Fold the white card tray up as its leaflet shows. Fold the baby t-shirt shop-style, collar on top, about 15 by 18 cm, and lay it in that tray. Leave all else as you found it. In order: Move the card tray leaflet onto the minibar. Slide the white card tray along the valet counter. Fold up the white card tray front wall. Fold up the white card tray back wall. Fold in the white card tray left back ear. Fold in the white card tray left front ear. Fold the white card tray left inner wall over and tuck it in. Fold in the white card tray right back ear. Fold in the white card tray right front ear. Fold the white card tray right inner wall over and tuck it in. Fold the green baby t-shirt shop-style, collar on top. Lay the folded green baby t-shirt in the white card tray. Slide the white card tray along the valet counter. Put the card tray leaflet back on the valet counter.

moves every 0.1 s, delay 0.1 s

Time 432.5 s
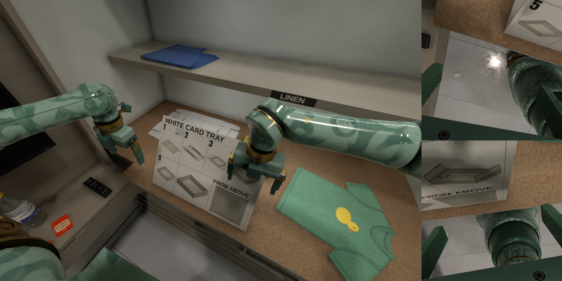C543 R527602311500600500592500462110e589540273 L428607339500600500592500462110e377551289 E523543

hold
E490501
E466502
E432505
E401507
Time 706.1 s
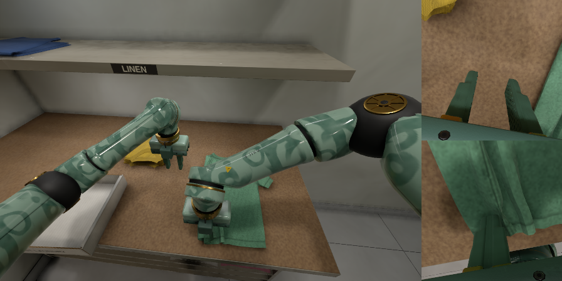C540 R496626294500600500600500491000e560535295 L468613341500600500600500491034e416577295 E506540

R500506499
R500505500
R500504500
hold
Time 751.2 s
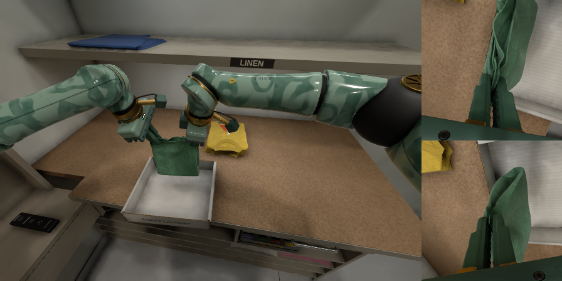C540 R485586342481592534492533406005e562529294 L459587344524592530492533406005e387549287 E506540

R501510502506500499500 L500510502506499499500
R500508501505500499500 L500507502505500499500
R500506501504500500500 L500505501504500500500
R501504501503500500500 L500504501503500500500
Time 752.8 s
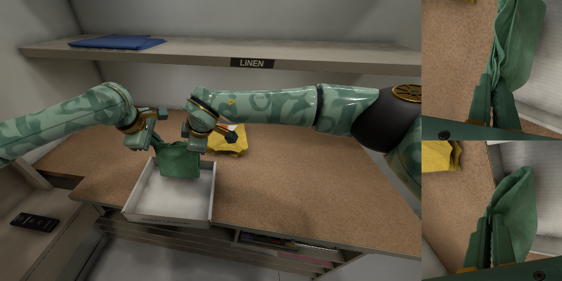C540 R486591345482588543493543410005e562532294 L459592347525588540492543410005e386553285 E506540

R501506508503500500500 L500506508503500500500
R501507506503500500500 L500507506503500500500
R501507503503500500500 L500507504503500499500
R500506500503500500500 L500506501503500499500
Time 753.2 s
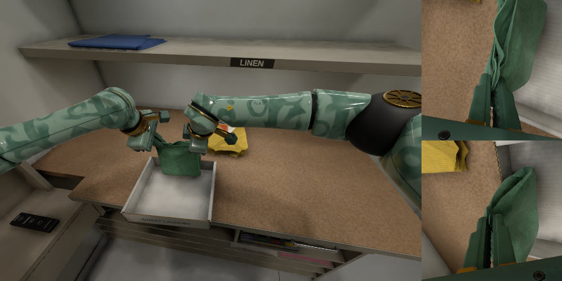C540 R486594348482587547493546412005e562534295 L459595351526587543492546411005e387555285 E506540

R499505496 L500505495
R499505491502500500500 L500504490502500500500
R499505486503500499500 L499505486503500500500
R499505483503500499500 L498505483503499500500
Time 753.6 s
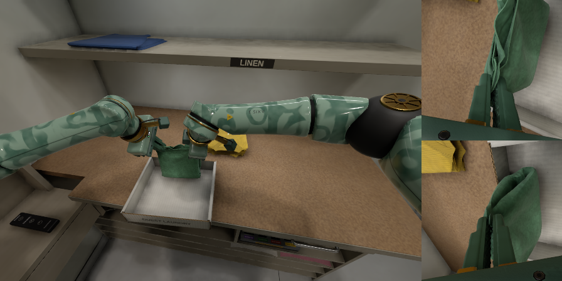C540 R485597345482585550493549413005e563535295 L459598347526585546493549413005e384557283 E506540

R499505481 L498506481503500500500
R499507480502500500500 L498508481502500500500
R499509480503500500500 L498509481502500500500
R498511480 L498511480502500500500
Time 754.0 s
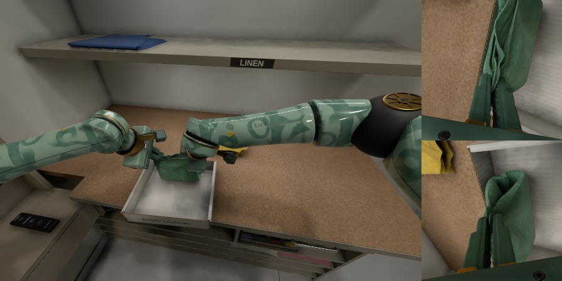C540 R485600337483583553493552415005e564535295 L458601339526583549493552415005e380558278 E506540

R498511481502500499500 L498512481503500500500
R498512482502500499500 L499512482
R499511484 L499511485501500500500
R499510487 L499510488
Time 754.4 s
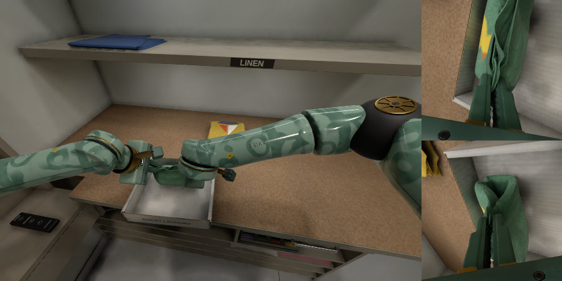C540 R484605329483582555493554416005e563536295 L458606331526582551493554416005e378560274 E506540

R500506493 L499506493
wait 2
R500499500
R500499500501500500500
hold
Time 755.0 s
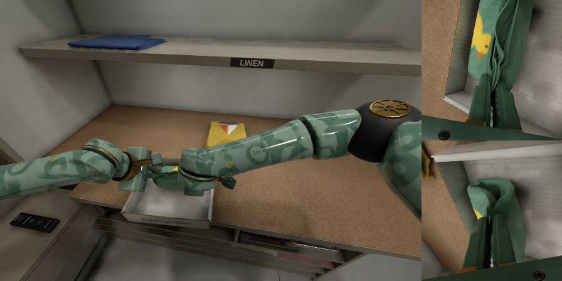C540 R484607328483582554493554416005e562537295 L457608330526582551493554416005e377561272 E506540

R500499499
L500500499
R500502497 L500502497
R500504494 L499504494
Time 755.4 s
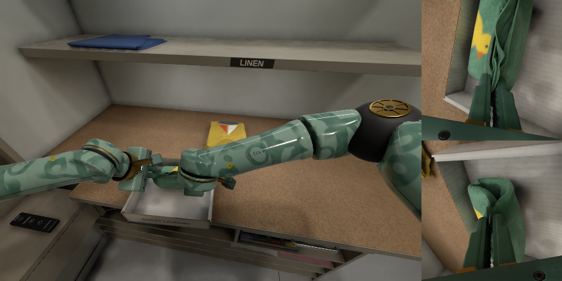C540 R484607327483582555493555417005e562537295 L457608330526582551493554416005e377561272 E506540

R499507490 L499507491
R499510488 L499510488
R499513486 L499512487
R499513486 L498513486
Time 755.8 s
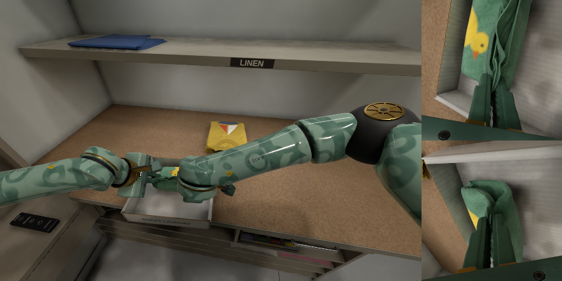C540 R484610323483582555493555417005e561540295 L457612325527582551493554416005e376562270 E506540

R499513487 L499514487
R499514488499500500500 L499514488
R499514489 L499513489499500500500
R499512491499500500500 L499513491
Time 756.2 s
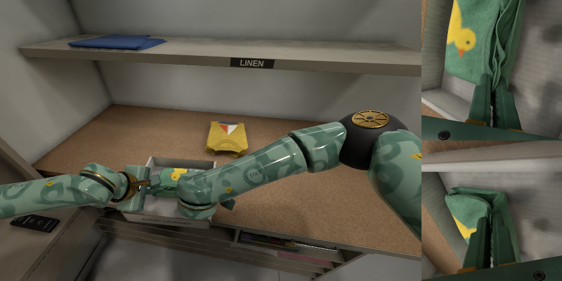C540 R483616318483582554493554416005e559543295 L456618320527582551493554416005e375564267 E506540

R500511492498500500500 L500512493499500501500
R500510494498500500500 L500510494498499501500
R500509496498500500500 L500508496497499500500
R500507498498500500500 L500507498498500500500
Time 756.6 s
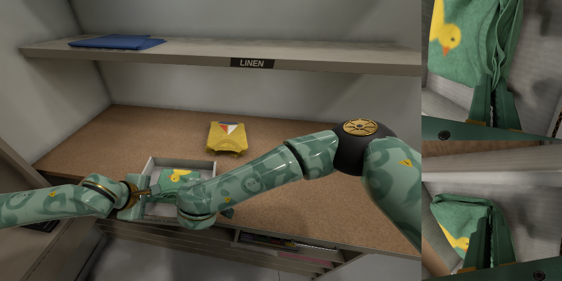C540 R483621315483584552493552415005e559546295 L456622317526584548493552415005e375566267 E506540

R500505499 L500505499
R501503499 L500503499
hold
hold
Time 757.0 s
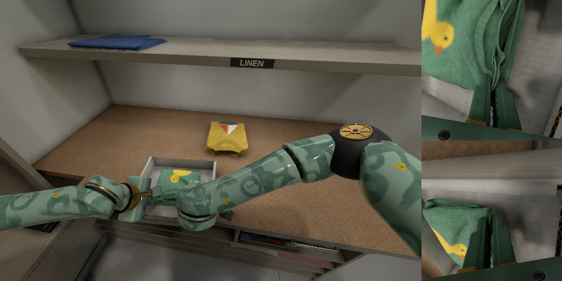C540 R483623315483584551493550414005e559548295 L456624317526584547493550414005e375567267 E506540

hold
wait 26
R500499500499500500510 L500499500499500500510
R500498500499500501514 L500498500498500500514
R500498499498500501500 L500498499498500500500
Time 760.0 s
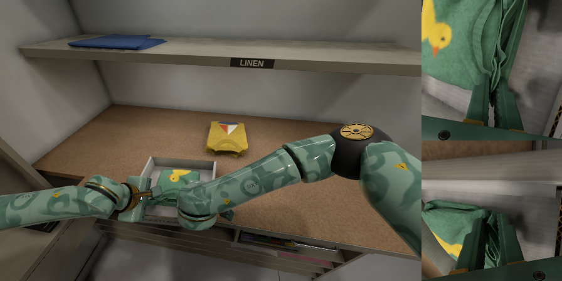C540 R483623315483585550493550413019e559547295 L456624317526585546493549413019e375566267 E506540

R500498497497500500500 L500498497497500500500
R499498496496500500500 L500498495496500500500
R499498494494500500500 L500498494495500501500
R499499492493500501500 L500498492494500501500
